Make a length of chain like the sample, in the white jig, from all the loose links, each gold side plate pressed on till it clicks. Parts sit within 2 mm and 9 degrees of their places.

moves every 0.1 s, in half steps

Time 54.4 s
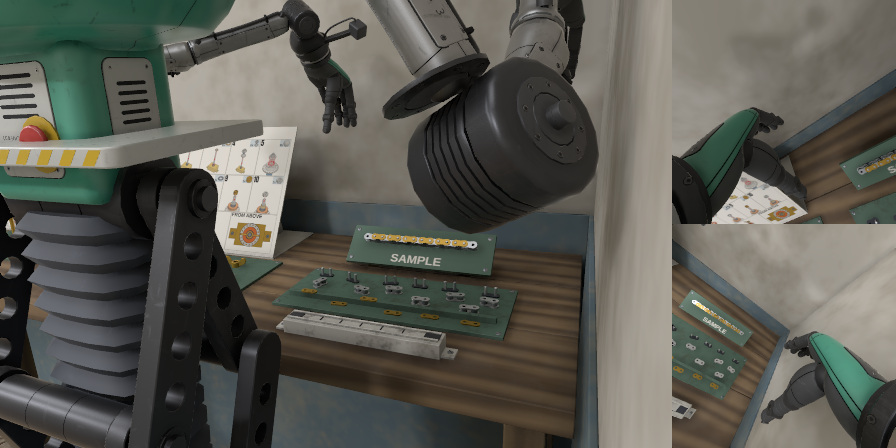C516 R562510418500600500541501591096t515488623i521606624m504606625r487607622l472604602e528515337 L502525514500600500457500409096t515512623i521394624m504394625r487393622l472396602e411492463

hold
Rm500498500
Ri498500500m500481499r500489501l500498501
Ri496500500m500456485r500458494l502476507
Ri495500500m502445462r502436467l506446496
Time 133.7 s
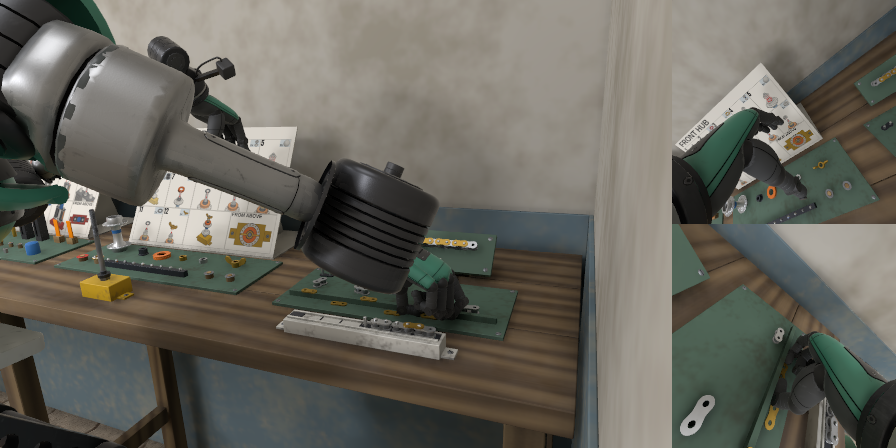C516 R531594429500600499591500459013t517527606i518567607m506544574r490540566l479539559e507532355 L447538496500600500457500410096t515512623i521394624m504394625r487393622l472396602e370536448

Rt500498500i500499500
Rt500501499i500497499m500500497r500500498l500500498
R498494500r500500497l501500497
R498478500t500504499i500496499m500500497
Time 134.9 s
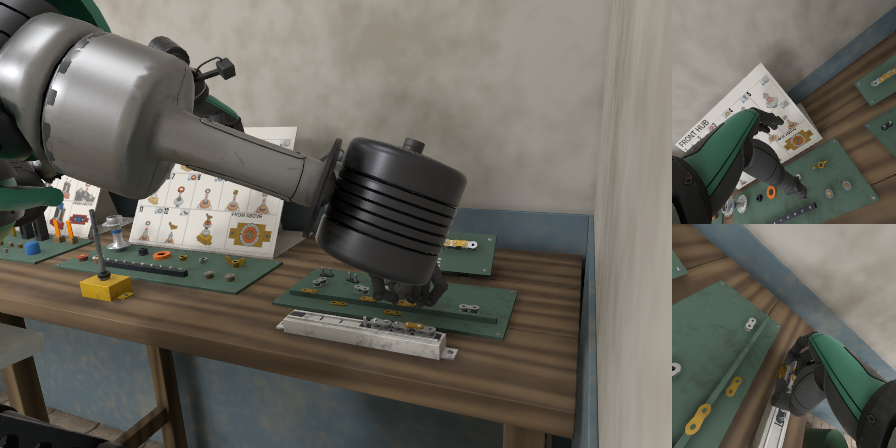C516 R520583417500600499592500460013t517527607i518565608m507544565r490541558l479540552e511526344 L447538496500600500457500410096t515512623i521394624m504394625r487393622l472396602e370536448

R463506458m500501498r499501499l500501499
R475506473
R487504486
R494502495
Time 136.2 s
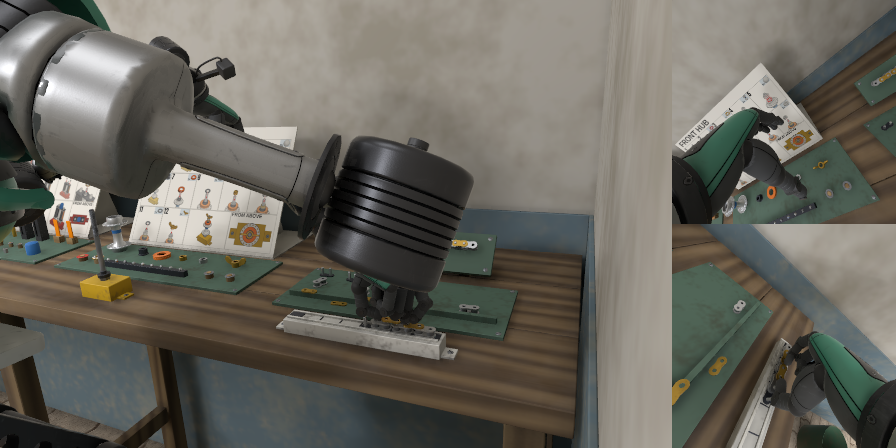C516 R515586411500600500591500459013t517527607i518565608m507545563r490542557l478541552e511526340 L447538496500600500457500410096t515512623i521394624m504394625r487393622l472396602e370536448

R500500500
hold
hold
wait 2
Rt500502499i500498499
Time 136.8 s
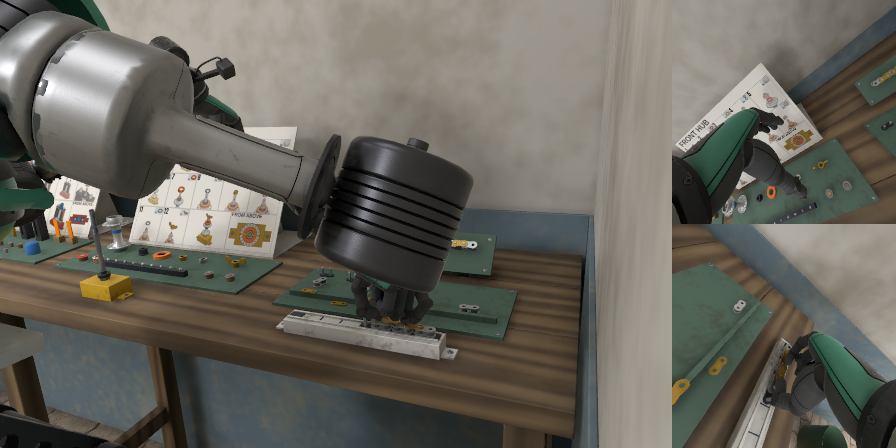C516 R515586411500600500591500459013t517527607i518565608m507545563r490542557l478541552e511526340 L447538496500600500457500410096t515512623i521394624m504394625r487393622l472396602e370536448

Rt500500499i500499500
Rt500499500i500501500
Rt500498500i500502500
Rt500497500i500503500
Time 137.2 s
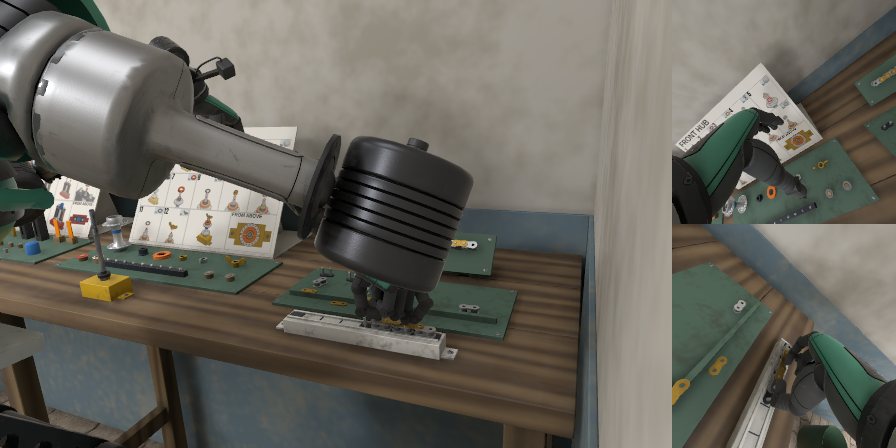C516 R515586411500600500591500459015t517526607i517567608m507545563r490542557l478541552e511526340 L447538496500600500457500410096t515512623i521394624m504394625r487393622l472396602e370536448

Rt500496500i500504500
Ri499504500
Ri499504500
R500496500
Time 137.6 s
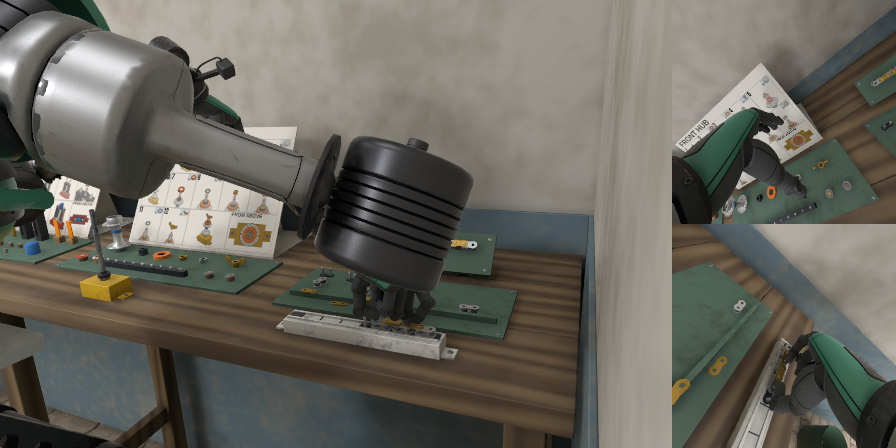C516 R515586411500600500591500459021t517522607i517571607m507545563r490542557l478541552e511526340 L447538496500600500457500410096t515512623i521394624m504394625r487393622l472396602e370536448

R500488500i500502500
R500484500500496500500m500500502r500500501l500499501
R500488500500488500500t499500500i500499500m500499505r500500502l500499504
R500496500500476500500m500498507r500499506l500499503
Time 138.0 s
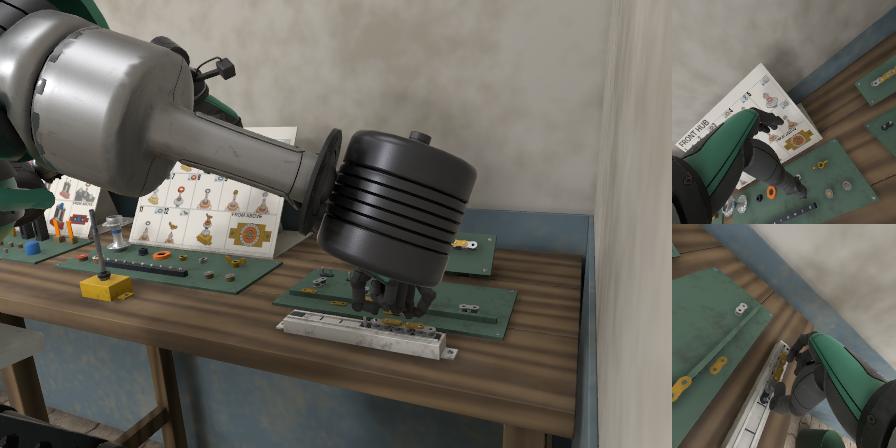C516 R515583411500600500593500464021t517522607i517572608m507544567r490542559l478540554e511524339 L447538496500600500457500410096t515512623i521394624m504394625r487393622l472396602e370536448

R502500498500460500500t500501500m500499507l501498504
R502500498500444500500m500500506r500500504l501498503
R504498498500434500500r500500502l501499503
R502498500500428500500r500500502
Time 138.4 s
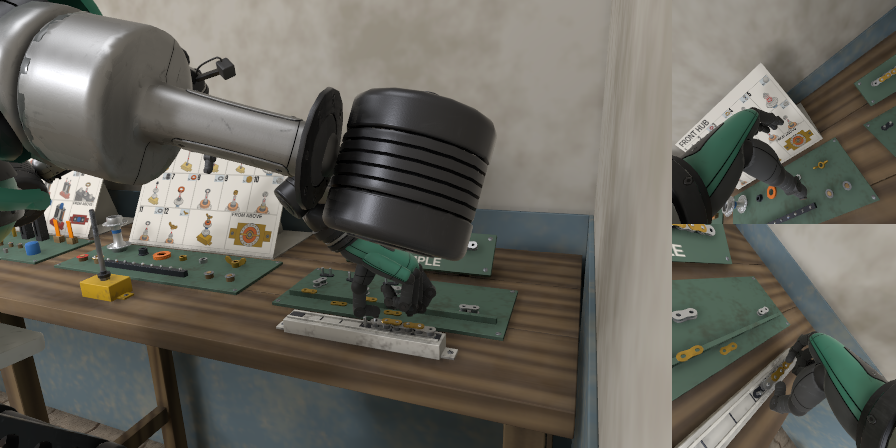C516 R516584411499600499600501503019t517523607i517571608m507543574r490541564l479539558e513517331 L447538496500600500457500410096t515512623i521394624m504394625r487393622l472396602e370536448

R502498500500426500500l500500502
R502498500500424500500r500500502
R504498500502424500500r500499501
R504498500502424500500l500501501
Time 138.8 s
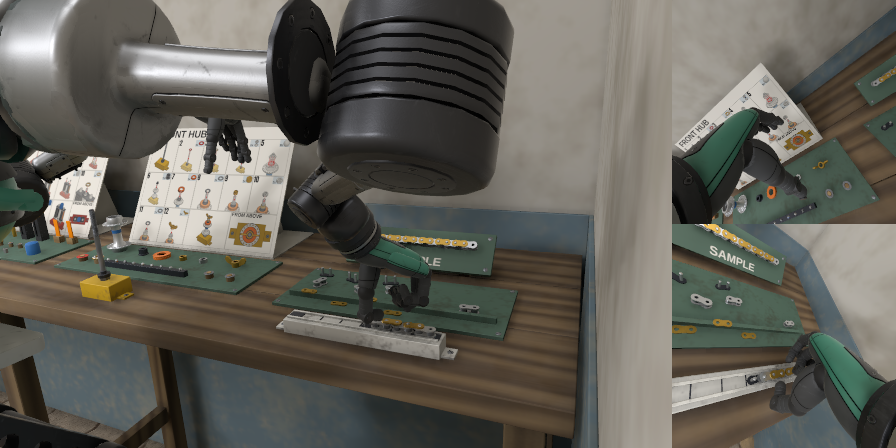C516 R516584411500600499585501553019t517523607i517571608m507543574r490540566l478538559e512505322 L447538496500600500457500410096t515512623i521394624m504394625r487393622l472396602e370536448

R502498500502426500500
R502500500500430500500
R504500502500436502500
R504500502502448502500
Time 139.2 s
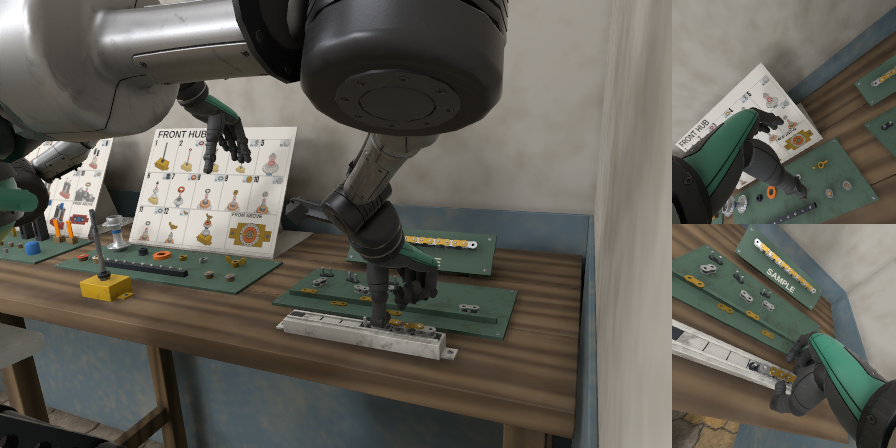C516 R517584412500600498552502586019t517523607i517571608m507543574r490540566l478539560e511495317 L447538496500600500457500410096t515512623i521394624m504394625r487393622l472396602e370536448

R502500500502466502500
R500500500502482500500
R500500500500492500500
hold
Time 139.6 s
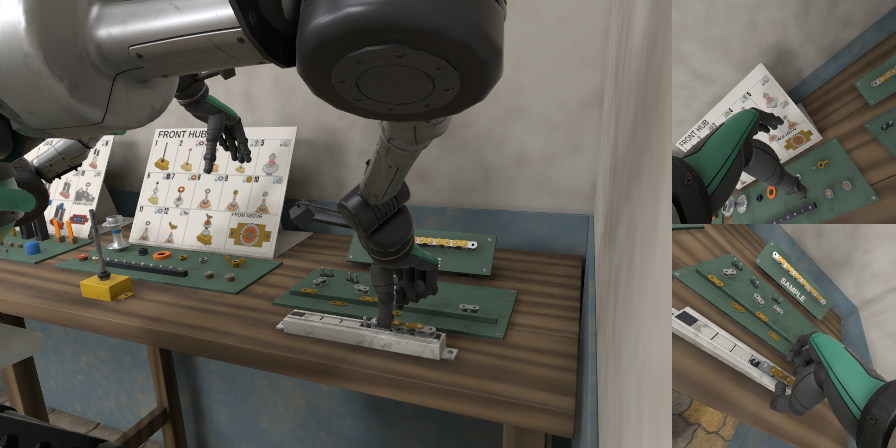C516 R517584412500600499540501591019t517523607i517571608m507543574r490540566l478539560e510493316 L447538496500600500457500410096t515512623i521394624m504394625r487393622l472396602e370536448

hold
hold
Rt500505500i500495500
R498500502500502502500
R498502502i501495500
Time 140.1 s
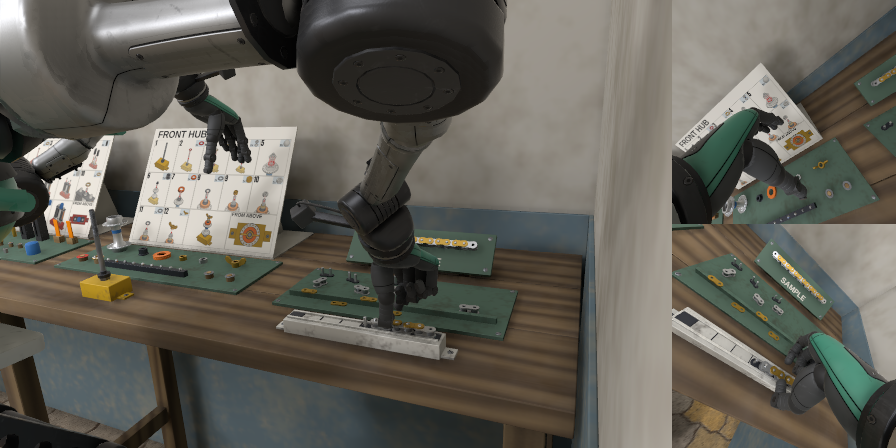C516 R517584412499600499541502591013t517527607i517567608m507543574r490540566l478539560e510493316 L447538496500600500457500410096t515512623i521394624m504394625r487393622l472396602e370536448

Ri500495500
R500504500i500495500
Rt500502499i500495500
R498502500t500503500i500495500
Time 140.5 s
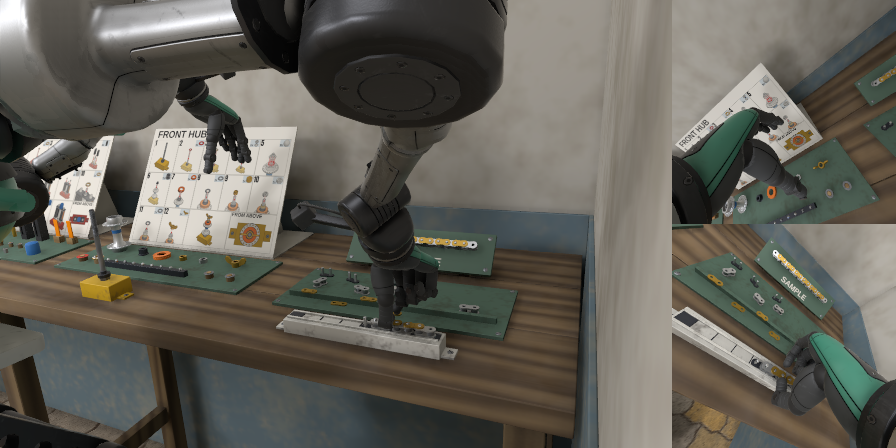C516 R517585412499600499541502591008t517529606i518561608m507543574r490540566l478539560e511494316 L447538496500600500457500410096t515512623i521394624m504394625r487393622l472396602e370536448

R498502500t500504500i500495500
Rt500504500i500495500
R498502502t500504500i500495500
R498502502t500503500i500495500
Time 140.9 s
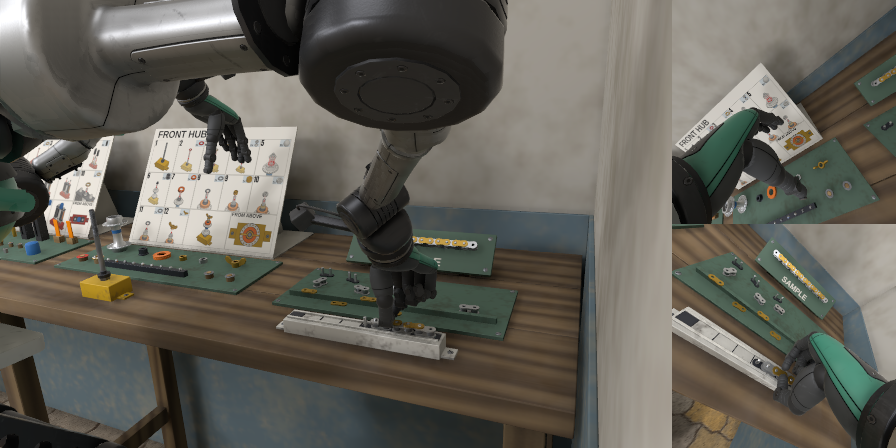C516 R516585412499600499541502591001t517534607i519555608m507543574r490540566l478539560e511494316 L447538496500600500457500410096t515512623i521394624m504394625r487393622l472396602e370536448

R500502500t501503500i501495500
R500502498t500503500
R500504498t500503500
R500510500t500504500
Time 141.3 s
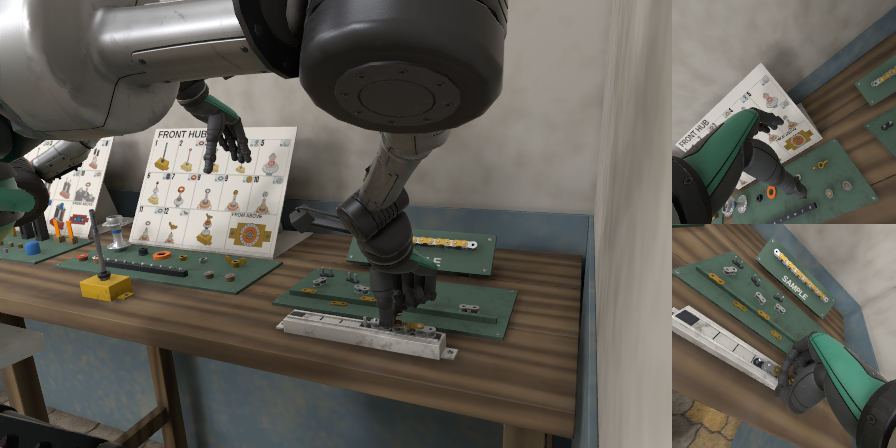C516 R516586412499600499541502591000t517537607i519551608m507543574r490540566l478539560e511494317 L447538496500600500457500410096t515512623i521394624m504394625r487393622l472396602e370536448

R500518500t500504500
R498524500t500504500
R498532498500500500500t500499500
R500532498t501502499i500497499l501500499
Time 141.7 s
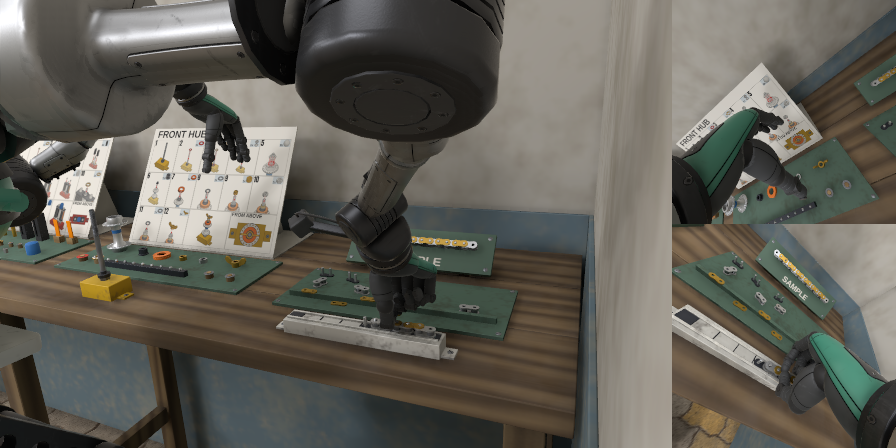C516 R516587412500600501541499591000t517538605i520551606m507543574r490540566l478539560e511496317 L447537495501600500457501410096t515512623i521394624m504394625r487393622l472396602e370536448

R500528496t501504498i500495498m500500497r500500497l501500497
R500518496t502507498i501494498
R500506496i501495499m500500497r500500497
R498498496m500500497r500500497l501500498
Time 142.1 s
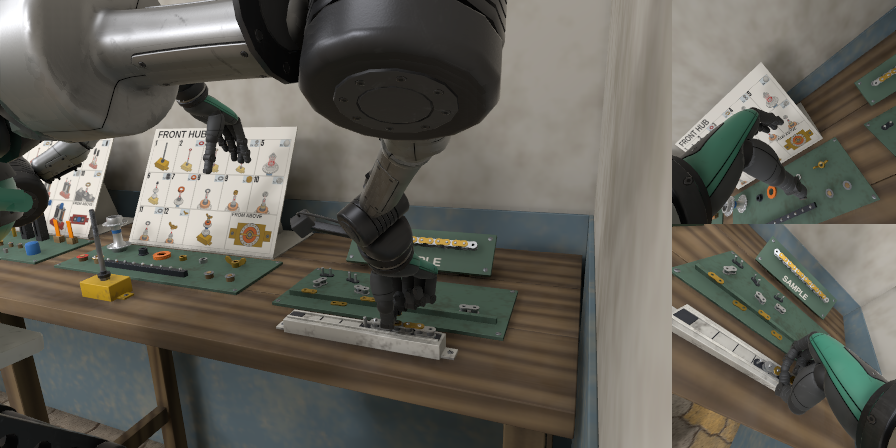C516 R516587412499600500541501591000t518539605i521550606m507543571r490540563l479539557e511495317 L447538496500600500457500410096t515512623i521394624m504394625r487393622l472396602e370536448

R498494498m500500497l501501498
Rt501505498i500495498m500500497r500500497l501500498
Rm500500497r500500497l500500498
Rt501506497m500500497l500500498
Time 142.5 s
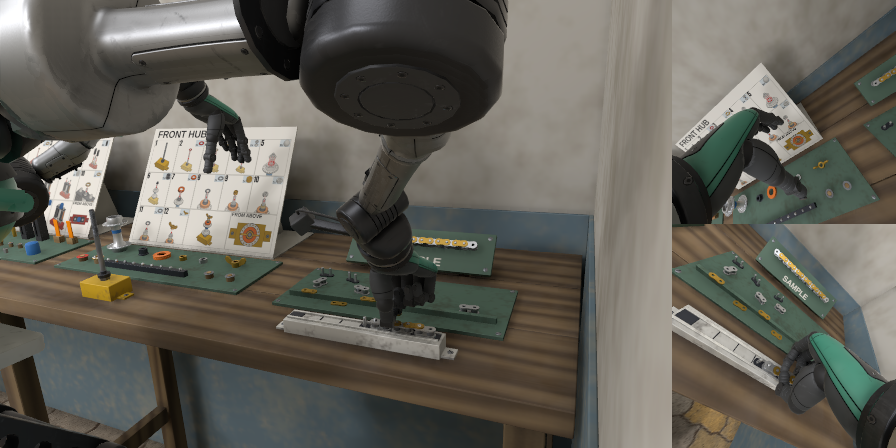C516 R516586412499600499541501591000t517539605i520550606m507544567r490540559l479540554e511495317 L447538496500600500457500410096t515512623i521394624m504394625r487393622l472396602e370536448

Ri501494497m500500497r500501497l500500498
Rm500500497l500501498
Rm500501498
Rt501507497i501495497r500501499l500501499
R500496500t501506497
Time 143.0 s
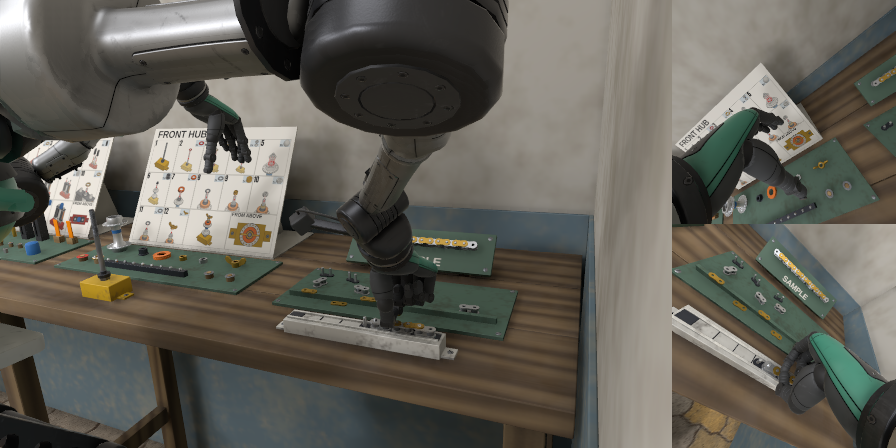C516 R516586412499600499541501591000t517539606i520550607m507544563r490541557l478541552e511495317 L447538496500600500457500410096t515512623i521394624m504394625r487393622l472396602e370536448

R500490500t501502499i500500499m500500502r500500502l500500502
R500484502t500495500i499509501m500499504r500499506l500499503
R497486510500502500500t500492502i498513501m500499506l501498506
R495492524500504500500t500492502l500499504
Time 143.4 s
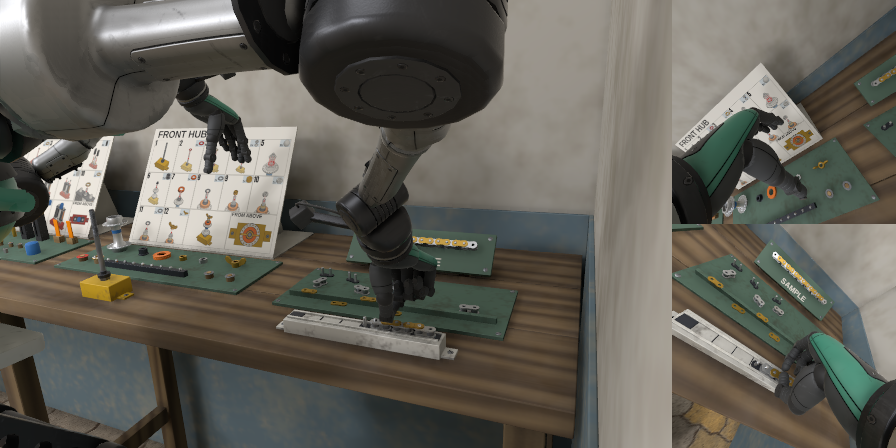C516 R516584413499600499542501591000t517536606i519557607m507544567r490540562l478540555e511494316 L447538496500600500457500410096t515512623i521394624m504394625r487393622l472396602e370536448

R491498543500510500500t500496500i499505500m500500503r500500502l500500503
R487500563500514500500i500501500m499500505r500500502l500500502
R483500579500516500500
R482500587500518500500m500500502r500500502
